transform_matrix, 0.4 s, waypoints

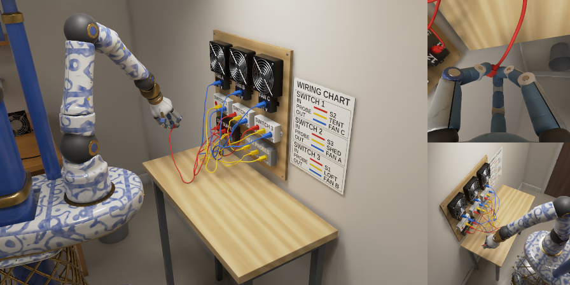R 395 317 152, 38 28 -88, -77 62 -13, 4, tips 0 -21 145, 3 2 146, -6 2 147. Base. Camera 179 -1123 771, 23 87 -44, 96 -28 -4
matrix: -0.513 -0.770 0.378 0.395 -0.730 0.624 0.279 0.317 -0.450 -0.133 -0.883 0.152; gripper: 0.004; thumb: 0.000 -0.021 0.145; index: 0.003 0.002 0.146; middle: -0.006 0.002 0.147
base: 0.000 0.000 0.000

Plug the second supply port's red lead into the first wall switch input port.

matrix: -0.690 -0.543 0.479 0.438 -0.575 0.813 0.092 0.324 -0.439 -0.212 -0.873 0.178; gripper: 0.040; thumb: 0.000 0.009 0.127; index: -0.033 -0.019 0.105; middle: 0.033 -0.019 0.105
